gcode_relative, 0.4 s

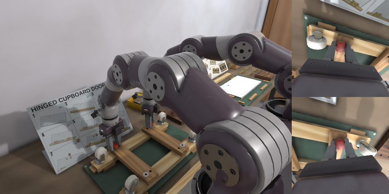R 570 -114 66, 0 0 -100, 39 -92 0, 29. L 569 109 67, 0 0 -100, 9 -100 0, 31. Base. Camera 4 435 636, 65 -60 -47, -69 -72 -3

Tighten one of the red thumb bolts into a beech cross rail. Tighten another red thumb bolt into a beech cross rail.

T1 G91 G1 X-0.3 Y-0.3 Z0.2 A0.0 B0.1 C0.8 S41.2
T2 G91 G1 X0.0 Y0.2 Z-0.3 A-0.1 B0.0 C0.8 S41.2
